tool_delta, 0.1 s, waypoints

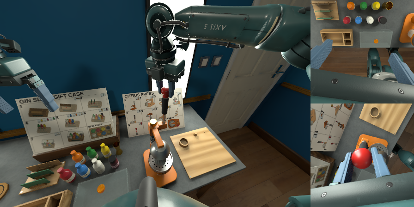R 39 195 329, 13 98 17, 80 0 -60, 35. L -338 174 215, 0 100 1, 100 0 6, 110. Base. Camera 617, 0 60 80, 100 0 0

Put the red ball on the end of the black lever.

R499500502478500601465 L501500500500499500500 B500499500
